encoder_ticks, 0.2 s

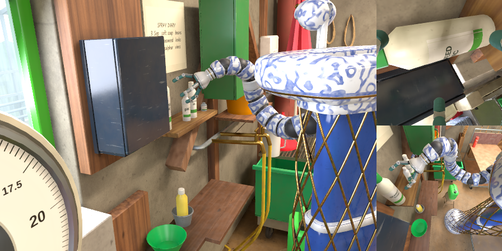R joints -65 21 29 29 -109 34 49, 478 475 1650, 21 85 -48, -60 -28 -75, 125, tips 0 -71 147, 61 35 147, -61 35 147. Torso joints 868. Camera -985 905 1921, 92 -28 -28, -31 -95 -5
1307,2290,2376,2373,802,2434,2601,125,0,-71,147,61,35,147,-61,35,147,868

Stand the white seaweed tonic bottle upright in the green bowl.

1288,2295,2347,2335,791,2424,2431,125,0,-70,147,61,35,146,-61,35,147,868
